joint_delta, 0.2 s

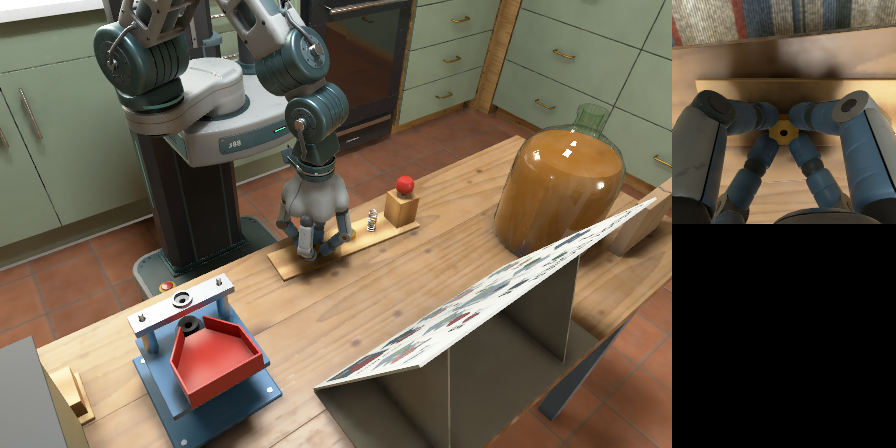R joints 62 -83 28 118 0 34 -17, 452 -22 770, 0 0 -100, 79 61 0, 20, tips 0 -20 156, 19 0 156, 0 19 156, -20 0 156. Torso joints 517. Base. Camera 930 -387 1354, -57 49 -66, 62 78 5

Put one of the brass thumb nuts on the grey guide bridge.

R502499452505510537473485t500509496i486500493m500485492r515500492 B500500500
